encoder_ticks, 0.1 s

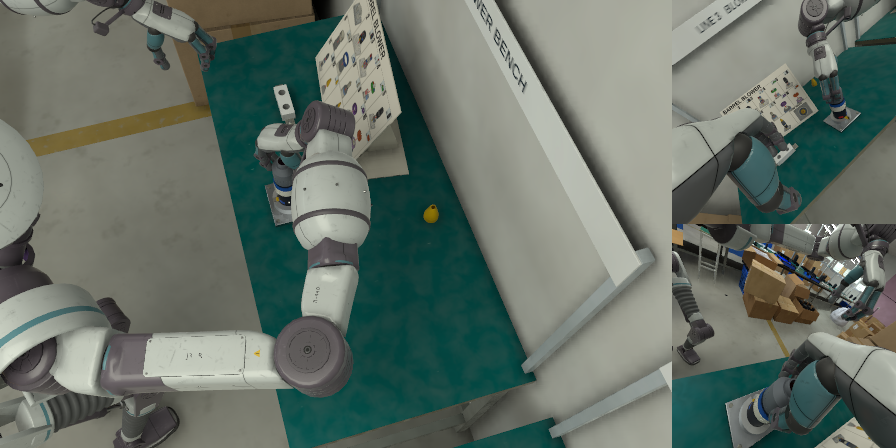R joints -43 135 86 98 130 -72 -60, 690 -90 164, 0 1 -100, -33 95 1, 47, tips 21 20 153, 30 88 155, 5 88 155. L joints 151 66 -92 119 98 -68 19, 656 219 274, -1 0 -100, -80 60 0, 69, tips 22 -13 154, 30 -103 155, 6 -103 155. Torso joints 282. Base. Camera 330 -762 1340, 28 36 -89, 78 -63 -2
1564,3581,3025,3167,3533,1228,1360,47,21,20,153,30,88,155,5,88,155,3765,2802,1005,3400,3166,1271,2260,69,22,-13,154,30,-103,155,6,-103,155,282,0,0,2048

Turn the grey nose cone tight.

1567,3577,3022,3173,3528,1239,1376,31,23,45,148,29,72,151,6,78,152,3765,2802,1005,3401,3166,1271,2260,70,22,-13,154,30,-103,155,6,-103,155,282,0,0,2048
